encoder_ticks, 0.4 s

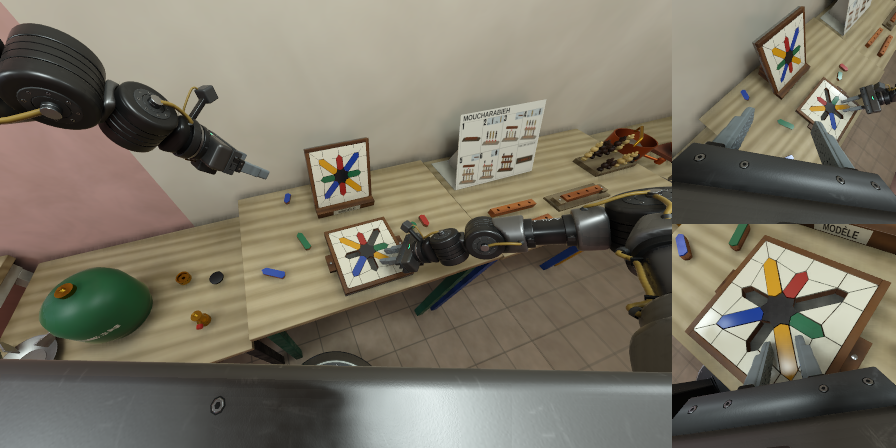R joints 76 44 -122 110 -11 -16 -107, 474 -156 843, 28 58 -77, 90 -44 0, 31. L joints 118 52 -109 126 -49 -6 -56, 535 203 1155, 47 -43 -77, -67 -74 0, 80. Torso joints 800. Base. Head 1 53. Camera 124 1 1487, 60 1 -80, 2 -100 0
2912,2553,656,3304,1925,1869,828,31,3389,2634,810,3484,1493,1980,1408,80,800,0,0,2048,2059,2656

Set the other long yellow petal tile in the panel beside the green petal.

2921,2565,664,3328,1918,1835,862,32,3390,2634,810,3485,1492,1980,1408,80,800,0,0,2048,2059,2656
